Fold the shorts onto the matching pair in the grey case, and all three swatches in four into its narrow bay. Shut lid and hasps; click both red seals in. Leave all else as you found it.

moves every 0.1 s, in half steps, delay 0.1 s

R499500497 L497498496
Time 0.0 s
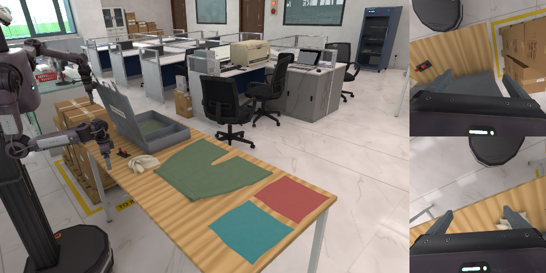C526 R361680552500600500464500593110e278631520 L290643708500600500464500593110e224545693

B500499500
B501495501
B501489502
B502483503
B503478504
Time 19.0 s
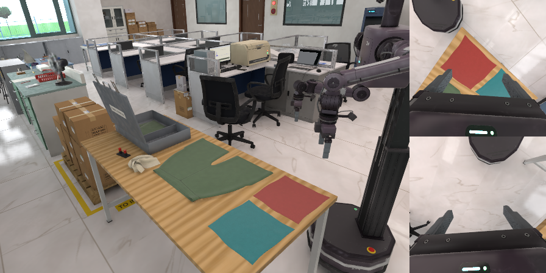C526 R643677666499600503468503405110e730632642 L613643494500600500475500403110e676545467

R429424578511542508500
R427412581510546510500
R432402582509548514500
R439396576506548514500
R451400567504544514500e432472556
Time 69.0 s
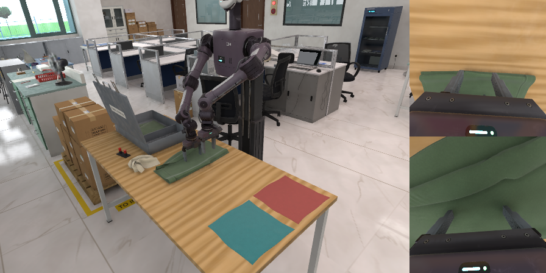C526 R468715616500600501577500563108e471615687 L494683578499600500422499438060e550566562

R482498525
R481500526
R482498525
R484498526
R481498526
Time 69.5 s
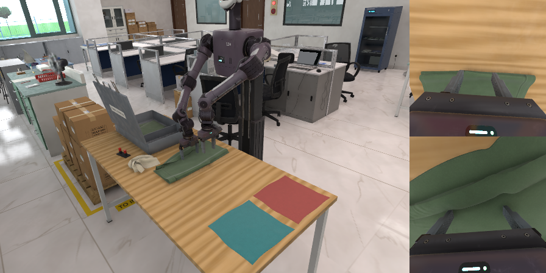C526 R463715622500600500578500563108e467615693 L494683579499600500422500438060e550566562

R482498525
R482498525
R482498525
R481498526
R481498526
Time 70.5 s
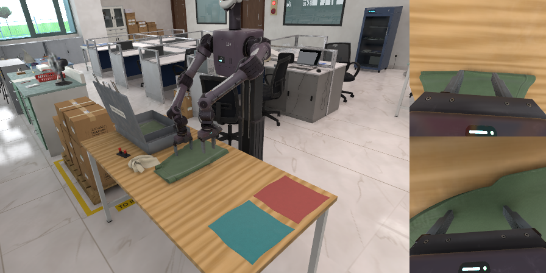C526 R452715635500600500578500563108e461615705 L494683579499600500422500438060e550566562

R482498525
R482498525
R482498525
R482498525
R482500525
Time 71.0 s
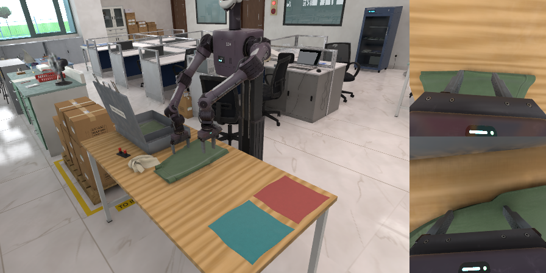C526 R447715641500600500577500563108e458615710 L494683579499600500422500438060e550566562

R483498523
R487488520
R491476513500500500492
R495462502
R499450488500500500477
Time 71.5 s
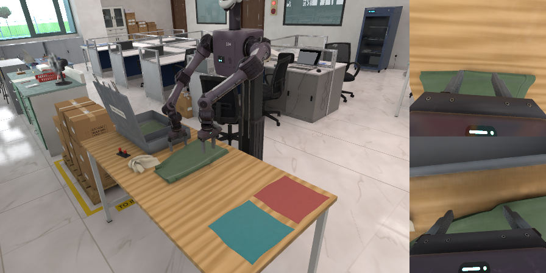C526 R443712646500600500578500563108e456614715 L493683579499600500422500438060e550566562

R508440477
R514436469500500500469
R520442463
R521452461500500500488
R518466462
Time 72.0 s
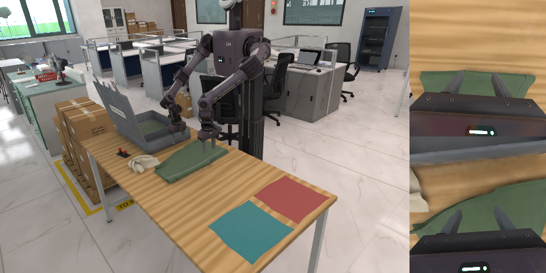C526 R446696638500600500577500563063e454612712 L493683579500600500422500438060e550566562

R514482469
R508492484
hold
hold
hold
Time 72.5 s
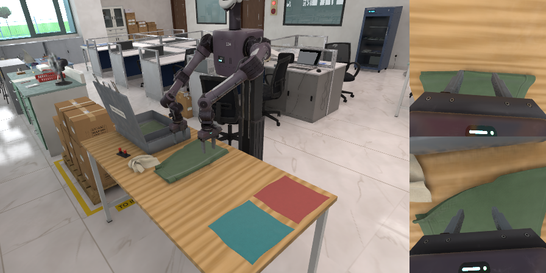C526 R448693632500600500578500563060e455611706 L494683579499600500422500438060e550566562

hold
R502508501 L489506517
R503518499 L474518532
R504526500 L463530544
R504532500 L459538548500498500500
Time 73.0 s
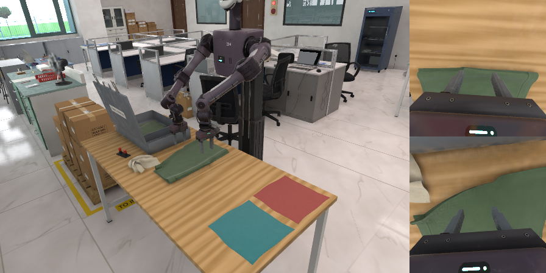C526 R449696632500600500577500563060e455611705 L490686583500600500422500438060e546568564

R504534500 L461544547
R503534499 L467548541
R503536499 L476552533
R504536500 L482556525500498500500e462540541
R504536502499498502500 L490560515
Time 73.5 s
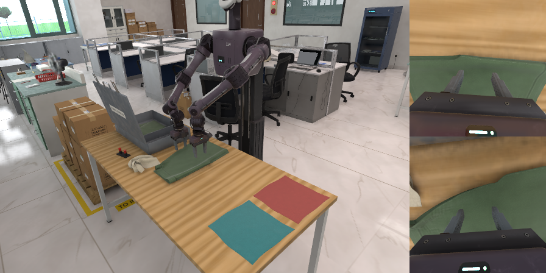C526 R449706631500600500578500563060e458613703 L480700594500600500422500437060e534579573

R501534503 L493560510
R502528501 L499554506
R502522501 L500542504
L501522503
hold
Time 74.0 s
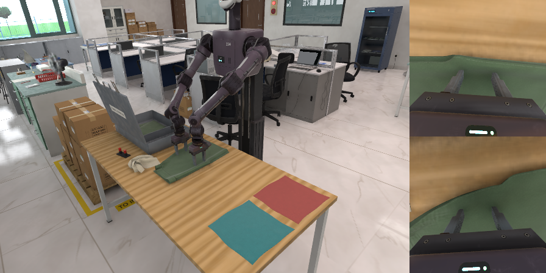C526 R449714631500600500577500564060e460614701 L479714596500600500423500436060e529590582

R502498501
hold
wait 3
R503498499 L501498498
hold
L502498501
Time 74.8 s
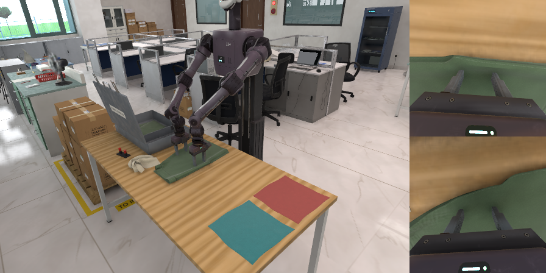C526 R449714631500600500577500564060e460614701 L478714595500600500423500436060e529590583

hold
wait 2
R504502502 L502502501
L502506501
R501502503 L504506502
R501502503 L504504502
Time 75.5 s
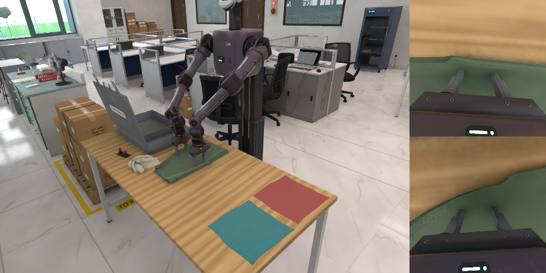C526 R449715631500600500577500564060e460614700 L478715595500600500423500436060e529591583

L502504501
R504500502 L502506501
R502502501 L502506501
R502502501 L502506501
hold
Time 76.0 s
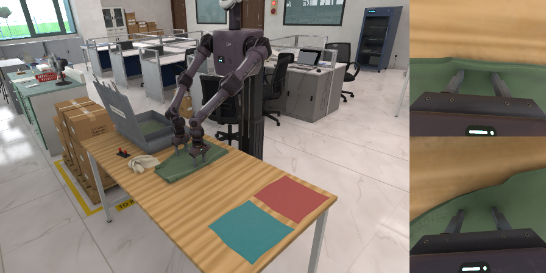C526 R449716631500600500577500564060e461614700 L478717595500600500423500436060e529592584

R501502503
R499504502 L502506501
hold
R502502501
R502502501500500500491 L502504501500500500490
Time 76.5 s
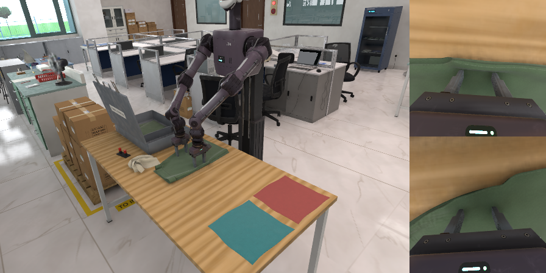C526 R449717631500600500577500564060e461614699 L478717595500600500423500436060e529592585

R502502501 L502504501500500500490
R502504501 L502506501500500500490
hold
hold
R501502503500500500503 L504504502500500500503
R501502503500500500495 L504504502500500500496
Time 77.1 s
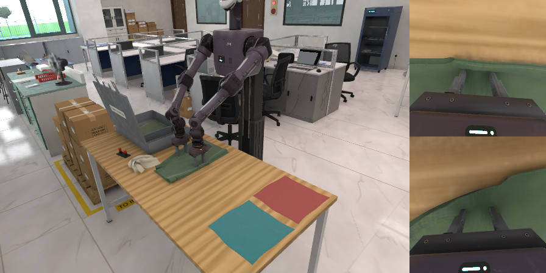C526 R450717631500600500577500564051e461614699 L478717595500600500423500436051e528592585

R501504503
L504506502
R501504503500500500490 L504506502500500500492
hold
R501504503500502500503
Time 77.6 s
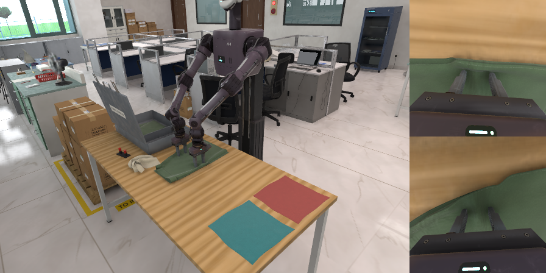C526 R450717631500600500577500564044e461614699 L478717595500600500423500436046e529592585

R501504503500502500497 L502504501500500500494
hold
L504506502
hold
R501502503500500500506
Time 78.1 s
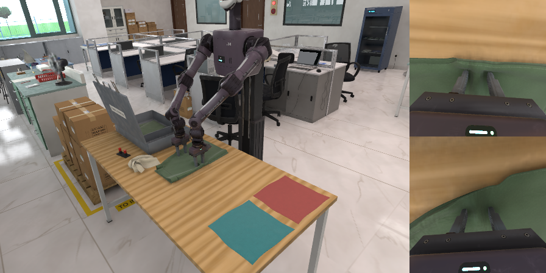C526 R449717631500600500577500563045e461614699 L478717595500600500423500436041e529592585

R501504503
R501504503500500500492 L504506502501500498493
hold
L504504502
L504504500500500500504
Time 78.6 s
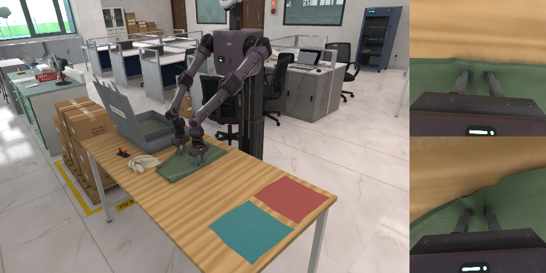C526 R449717631500600499577500564034e461614699 L478717595500600500423500436041e528592585

R500506504 L504506500
hold
R502506505502500501495 L504504502500500500494
hold
L504506502
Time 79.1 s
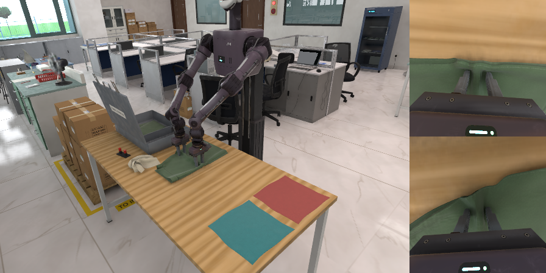C526 R449717631500600500577500564034e461614699 L478717595500600500423500436035e528592585

R502504505
hold
L504504500
R501506503500500500493 L504504500500500500493
hold
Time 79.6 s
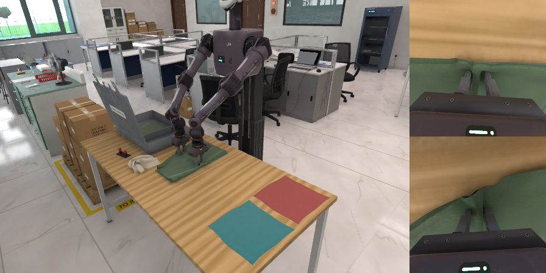C526 R449717631500600500577500564023e461614699 L478717595500600500423500436023e529592585

R502504505
L504506502
R502506505500500500493 L504506502501500498493
hold
hold
hold
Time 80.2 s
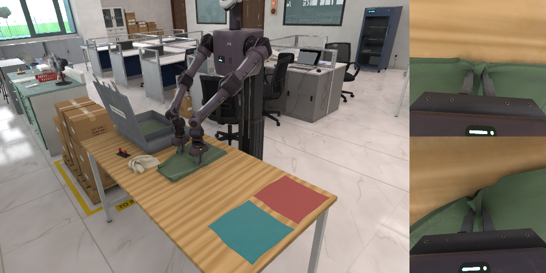C526 R449717631500600499577501564017e461614699 L478717595500600500423500436018e528592585

R503506504503500499493 L504504500500500500492
hold
hold
hold
R502506505500500500495 L503506499500500500494
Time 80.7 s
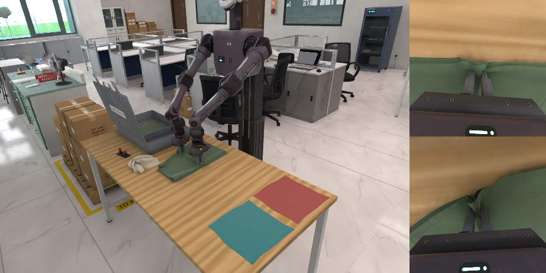C526 R449717631500600500577500564012e461614699 L478716596500600500423500436013e529592585

hold
R502504505
L504504497
hold
R501506503 L504506497
hold
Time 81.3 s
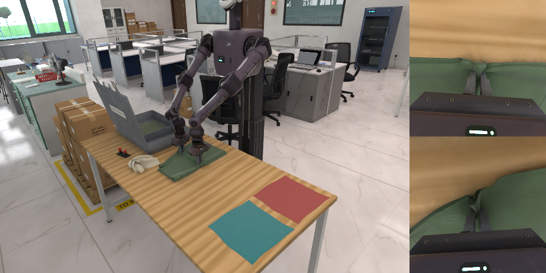C526 R449717631500600499577500564009e461614699 L478716596500600501423500436009e529592585

L504504497
R502504505
hold
R501506503
L504506497
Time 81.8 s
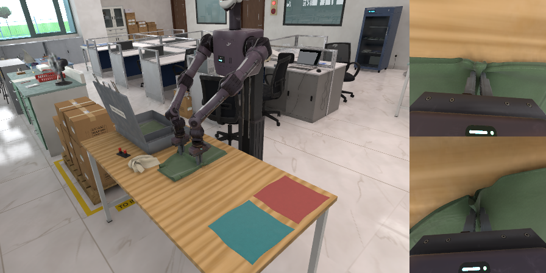C526 R449717631500600499577500564009e461614699 L478716596500600501423500436009e529592585

hold
L504504497
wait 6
L504506497
hold
L504504497
hold
hold
R502504505
hold
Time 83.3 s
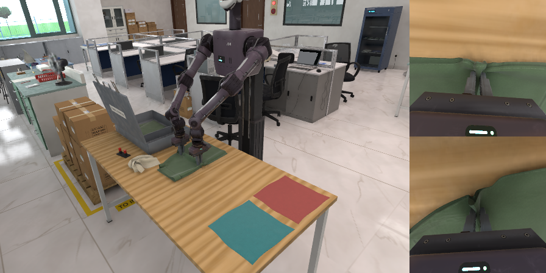C526 R449717631500600499577500564009e461614699 L478716596500600501423500436009e529592585

hold
R501506503
hold
hold
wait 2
R502504505 L504506497
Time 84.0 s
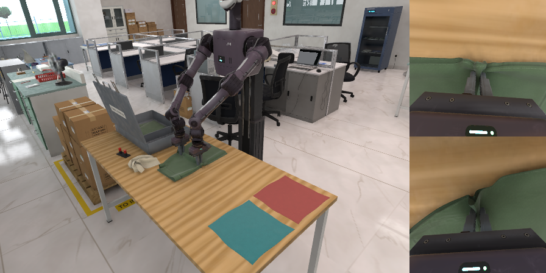C526 R449717631500600499577500564009e461614699 L478716596500600501423500436009e529592585

hold
L504504497
hold
R501506503
hold
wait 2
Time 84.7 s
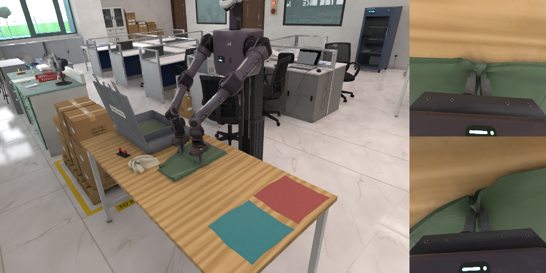C526 R449717631500600499577500564009e461614699 L478716596500600501423500436009e529592585

L504506497
hold
R500504504
hold
L504504497
R503506504
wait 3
L504506497
hold
R500504504
L504504497
R501506503
hold
L504506497
hold
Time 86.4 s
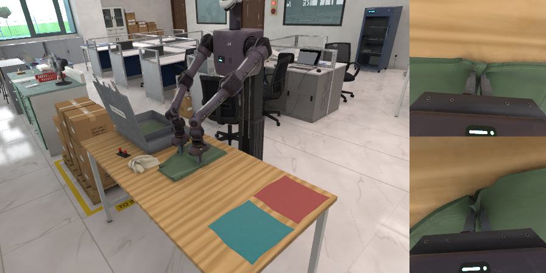C526 R449717631500600499577500564009e461614699 L478716596500600501423500436009e529592585

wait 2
R500494504 L504496497
R500482504 L504484497
R501470503 L504470497
R503460504 L504458500
R504454505 L504456502
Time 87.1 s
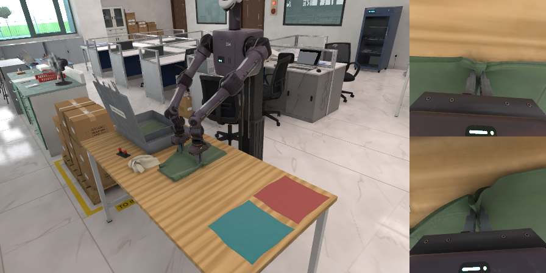C526 R449713631500600500577500564009e460614701 L478713595500600500423500436008e530590582

R503456504 L504456502
R501456503 L504456500498500499500
R499456502 L503456499
R502458501 L500458500
R501456503502502501500 L502458501
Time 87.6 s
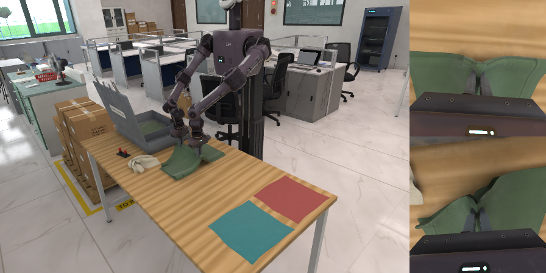C526 R449701631500600499577500564009e457612704 L479701595500600500423500436008e532583576

R501456503 L504456500e499472488
R501458503 L504458502
R501466503 L504466502
R501474503e490486490 L502474501
R501484503e490486490 L502486501
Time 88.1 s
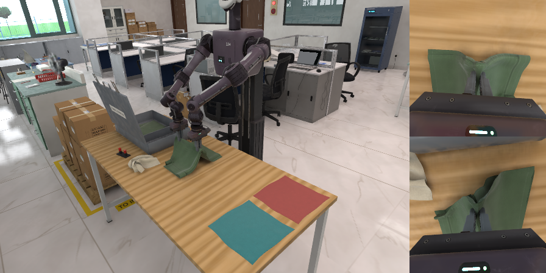C526 R449691631500600500578500563009e455611705 L479691596500600500423500436008e534576572

R501494503 L502494501
hold
hold
hold
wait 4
R502484501e489488494 L502484501499502502500
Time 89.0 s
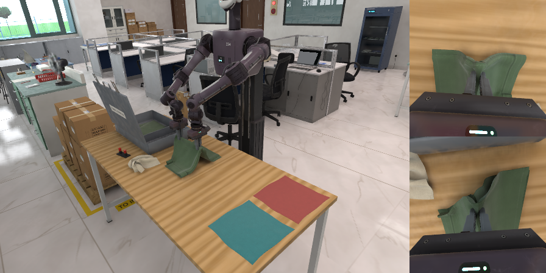C526 R449689631500600500578500563009e454610705 L479689595500600500423500436008e534575572

R502468501498500504500e480478496 L502468501496502503500
R498452499497500505500e469464499 L501452498495500504500
R500444500495498504500e458448498 L500444500497500505500
R500438500495498504500e454438496 L500440500495500504500
R500438500497500505500e459438496 L500440500494500506500
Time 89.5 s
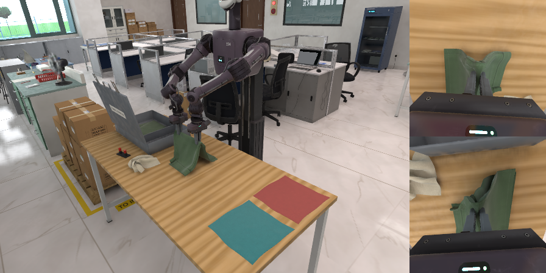C526 R449678631497600497577504564009e447602705 L478678595497600497423496437008e536569569

R499440502496500507500e464440495 L500438500494500506500
R499440502494500506500e468440497 L500438500494500506500
R500438500495500504500e473442495 L500440500495500504500
R498438499495500504500e479444493 L499440502495500504500
R499438497496500507500e481446492 L498440499494500506500
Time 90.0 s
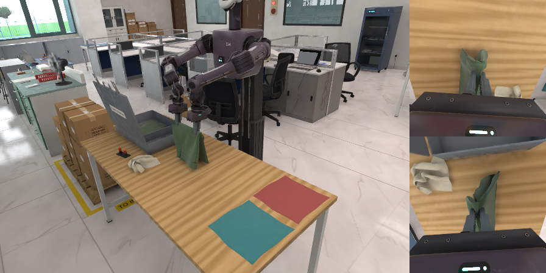C526 R449662630491599493577512563008e437586706 L478662595491599492423488437008e540561566

R497438496495500509500e483444493 L497438496494500508500
R496438495494500508500e486446497 L496438495494500508500
R496438495494500506500e488442498 L496438495494500508500
R495440497494500506500e491438495 L495438497494500508500
R493442496494500508500e492432498 L493442496494500506500
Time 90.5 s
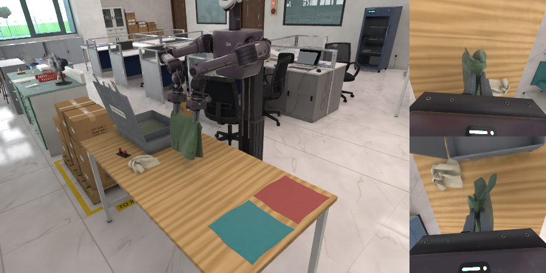C526 R447645629485598487576520562008e433570705 L476645593484598487424479438008e544552564

R495450497494500506500e498440495 L495452497495500504500
R497462496497500505500e499456493 L497462496495500504500
R498480499e501474494 L499478497
hold
hold
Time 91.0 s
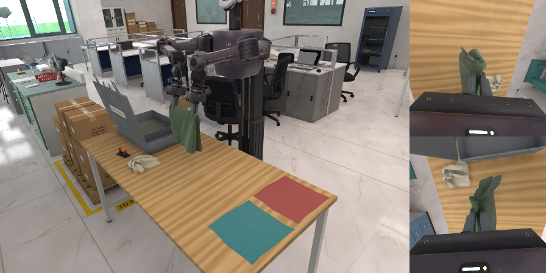C526 R446636628480597484575525561008e432556705 L475635592480597484425474439008e546546564

R502498501
hold
hold
R503498504 L503498504
R503498504 L503498504
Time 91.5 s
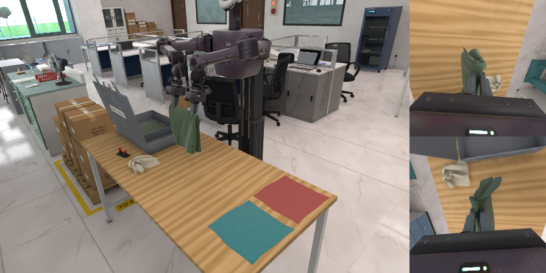C526 R446636628480597484575525561008e432556705 L475635592480597484425474439008e546546564

hold
hold
hold
L504498502
hold
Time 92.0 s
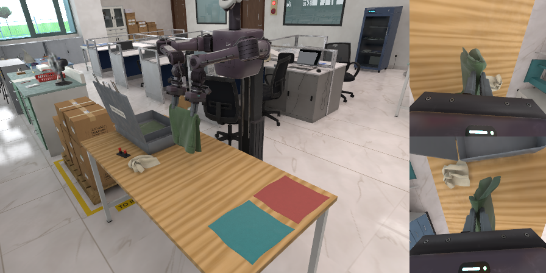C526 R446636628480597484575525561008e432556705 L475636593480597484425474439008e546546564

hold
hold
hold
hold
hold
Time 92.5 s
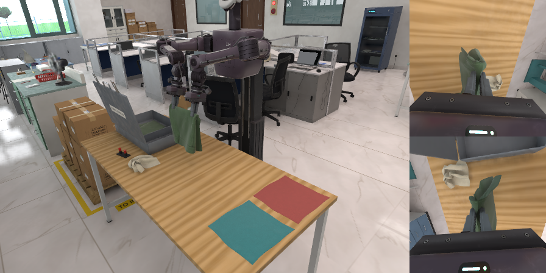C526 R446636628480597484575525561008e432556705 L475636593480597484425474439008e546546564

B500497500
B500491500
B500484500
B500476500
B500469500
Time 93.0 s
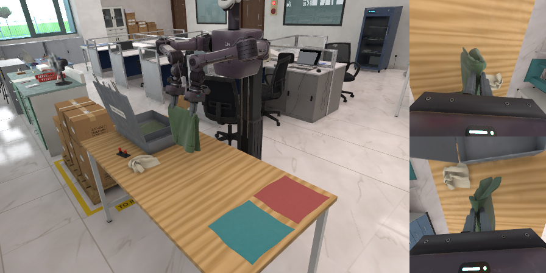C526 R443636631480597485575525562008e429556708 L473636595480597484425474439008e544546567

R497498510 B499462500
B499457500
B500452500
B500447500
B499443500
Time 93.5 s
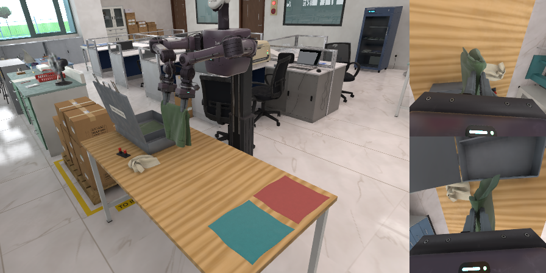C526 R429636650480597484575525561008e416556725 L458635615480597484425474439008e530546584

B499441500
B500439500
B500438500
L501498503 B499438500
B499439500
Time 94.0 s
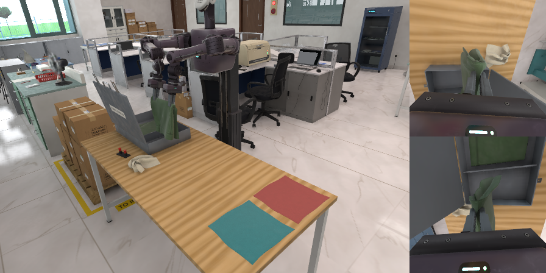C526 R408636677480597484575525561008e396556751 L437636641480597484425474439008e510546610

B499441500
B499444500
B499448500
B500452500
B500457500
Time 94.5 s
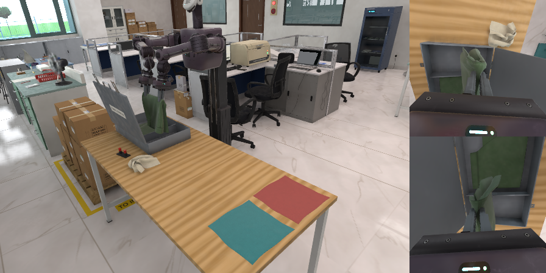C526 R389636702480597484575525561008e376556776 L418636667480597483425474439008e491546635

B500463500
B500470500
B500477500
B500485500
B500492500
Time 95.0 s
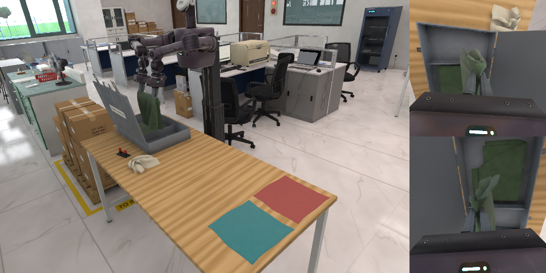C526 R378636715480597484575525561008e365556791 L407636680480597483425474439008e479546650

hold
hold
hold
hold
hold
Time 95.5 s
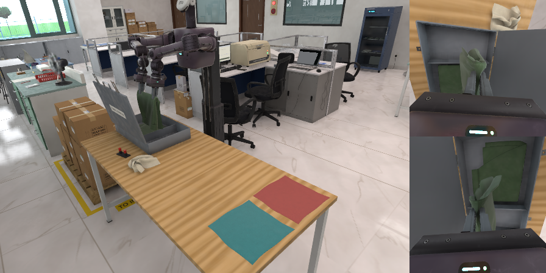C526 R378636715480597484575525562008e363556793 L407636680480597484425474439008e478546652

hold
hold
hold
hold
hold
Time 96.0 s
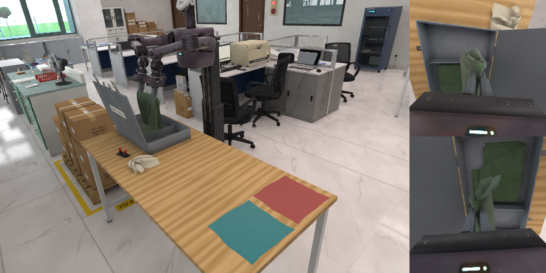C526 R377636716480597484575525561008e363556793 L406636681480597483425474439008e477546652

hold
hold
hold
hold
hold
R490498515e498486512 L490498515
